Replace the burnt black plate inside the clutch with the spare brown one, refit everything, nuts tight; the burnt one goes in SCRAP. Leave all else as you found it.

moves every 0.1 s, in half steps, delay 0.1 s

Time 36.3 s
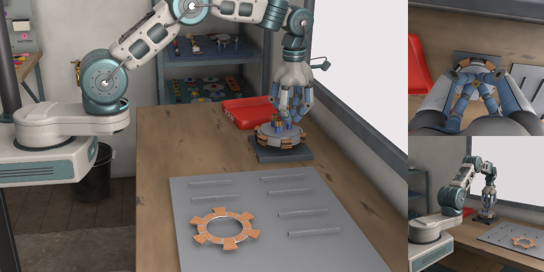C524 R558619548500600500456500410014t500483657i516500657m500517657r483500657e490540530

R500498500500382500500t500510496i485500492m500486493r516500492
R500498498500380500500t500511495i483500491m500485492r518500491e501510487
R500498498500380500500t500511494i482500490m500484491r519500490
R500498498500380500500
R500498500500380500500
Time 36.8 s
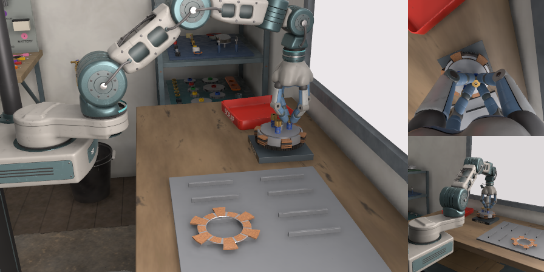C524 R558619549500600500559500419013t500484657i516500657m500516657r484500657e490542528

R500498498500380500500
R500498500500380500500
R500498500500380500500
R500498500500382500500e502514489
R500498500500382500500
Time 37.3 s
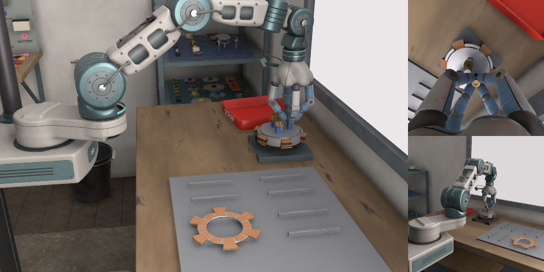C524 R558619549500600500599500516013t500484657i516500657m500516657r484500657e490543527

R500498498500380500500
R500498500500380500500
R502498500500380500500
R500498500500380500500
R500498500500380500500
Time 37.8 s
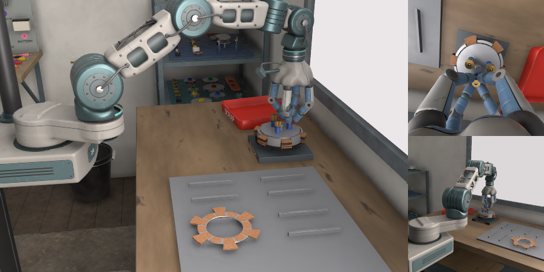C524 R558619548500600500531500595013t500484657i516500657m500516657r484500657e490546525

R500498500500380500500
R500498500500382498500e499512494
R500498500500382498500
R500498500500380500500
R500498500500380500500
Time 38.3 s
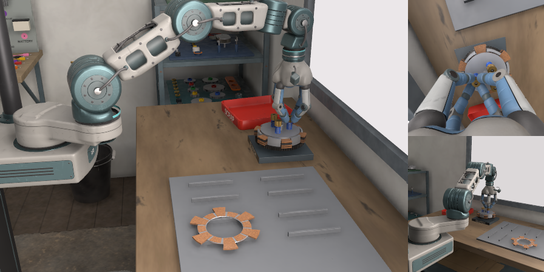C524 R558619548500600500429500571013t500484657i516500657m500516657r484500657e490548524

R500498500500388500500
R500498500500430500500
R500498500500474500500
Rt500509496i485500492m500486493r516500492
Rt500507497i487500494m500489495r513500494
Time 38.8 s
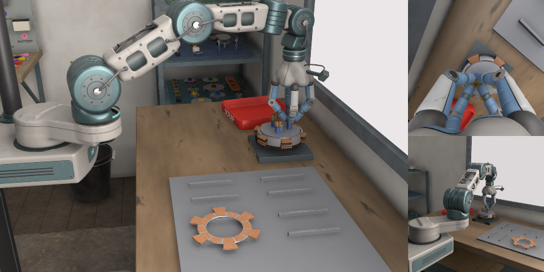C524 R558619548500600500400500503013t500484657i516500657m500516657r484500657e490549523

Rr513500493
Rr514500493
Rt500504498i493500497m500494497r507500497
R500498500500504500500t500501500i500500499m500500499r501500500
R500496500500532500500t500498500i502500500m500502500r498500500
R500496500500578500500t500496500i504500500m500504500r496500500e500500500
R500496500500610500500t500496500i504500500m500504500r496500500
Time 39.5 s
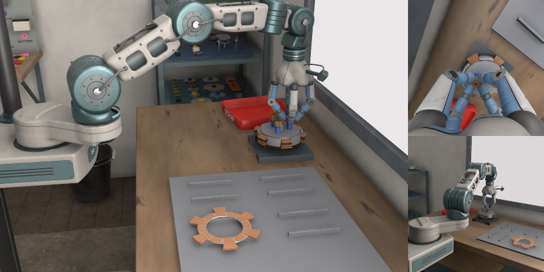C524 R558619549500600500401500512017t500483658i518500658m500518657r482500658e490549523

R500496498500620500500t500497500r497500500
R500496500500622500500t500498500r497500500
R500498500500622500500t500498500i502500500
R500500500500620500500e501496504
R500500500500620500500
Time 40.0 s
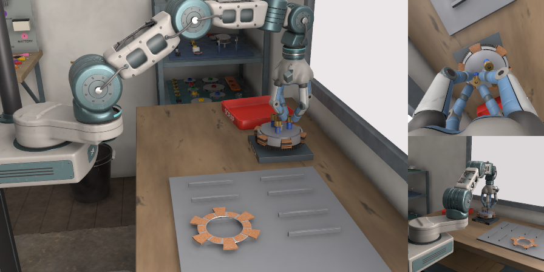C524 R558618548500600500463500593025t500478657i522500658m500522657r478500658e490546524

R498500500500622500500m500501500
R498500500500622500500
R500500500502620500500
R502500500502620500500
R500498498500622502500
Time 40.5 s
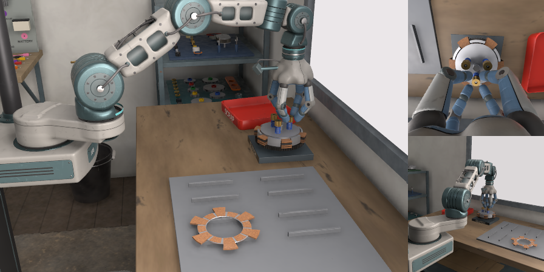C524 R558618549501600500567500574027t500477657i523500658m500523657r477500658e490544525

R498500500500622502500e500498502
R500500500500620500500
R502500498500620500500
R500500502500622500500
R500500502500622500500
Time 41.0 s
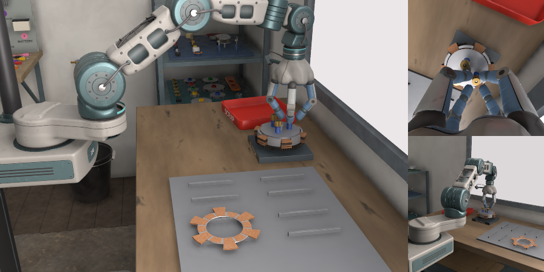C524 R558618548500600500596500473027t500477657i523500658m500523657r477500658e490543527

R500498498500622498500
R500500498500620498500e496494501
R498500500500620500500
R500502500502622500500
R500504502502622500500
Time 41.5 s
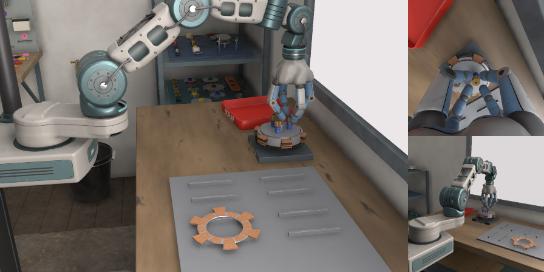C524 R558618548500600500517500402027t500477657i523500658m500523657r477500658e490541529

R500504500500620500500
R500504498500594500500
R500502500500548500500
hold
hold
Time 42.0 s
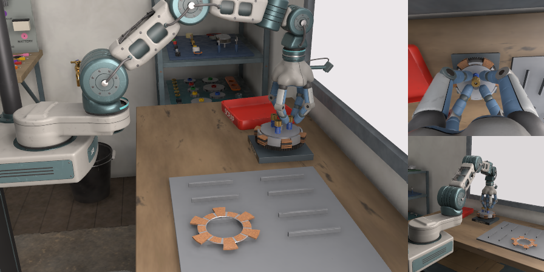C524 R558619548500600500435500424027t500477657i523500658m500523657r477500658e489539531

hold
R500500500500496500500t500505500i495500500m500490500r506500499
R500500500500492500500
R500500500500492500500t500505500i495500500m500495500r506500500
R500500500500492500500t500505500i495500500m500501500r505500500
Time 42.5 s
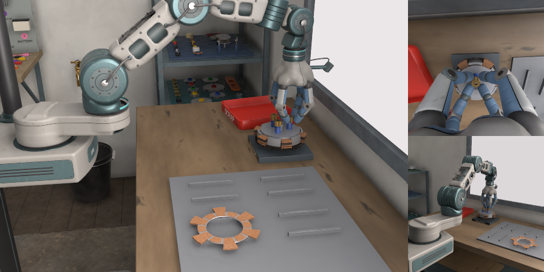C524 R558619548500600500437500422018t500481657i520500658m500518658r481500657e489540531

R500500500500490500500t500501499i498500499m500497498r501500499
R500500500500480500500t500504497i492500496m500489495r508500496
R500500500500444500500t500508495i487500492m500482491r514500492
R500498500500404500500t500508496i488500494m500485493r513500493
R500498500500384500500m500485493r513500493
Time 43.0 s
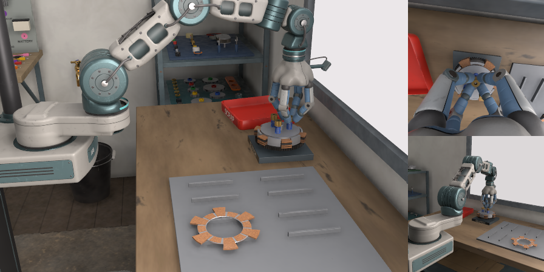C524 R558619548500600500456500410014t500483657i516500657m500516657r483500657e490540530

R500498500500380500500t500509496i487500493m500484492r515500492
R500498500500380500500t500510495i485500492m500482490r516500491e501510487
R500498500500380500500m500481490r517500491
R500498500500380500500t500510495
R500498500500380500500
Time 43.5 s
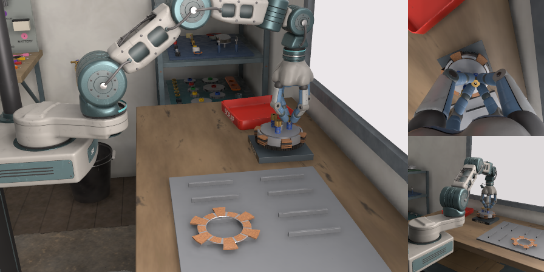C524 R558619548500600500559500419013t500483657i516500657m500516657r483500657e490542528

R500498500500380500500
R500498498500382500500
R500498498500382500500
R500498498500380500500e502512489
R500498498500380500500
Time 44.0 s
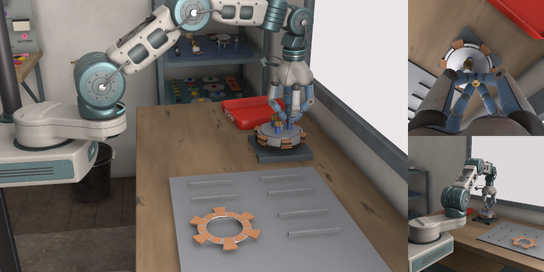C524 R558619549500600500599500516013t500483657i516500657m500515657r484500657e490543526

R500498498500382500500
R500498500498382500500
R500498498498380500500
R500498498500380500500e500512492
R500498498500380500500
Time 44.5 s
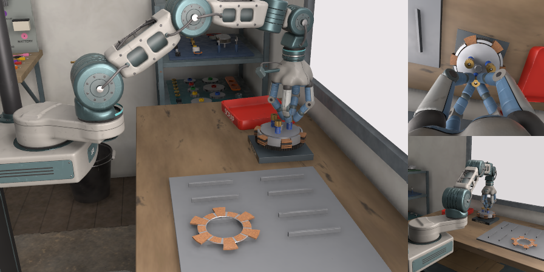C524 R558619549500600500531500595013t500483656i516500657m500516657r484500657e490545525

R500498498500380500500
R502498500500382500500
R502498500500382500500
R502498500500380498500
R500498500500380498500
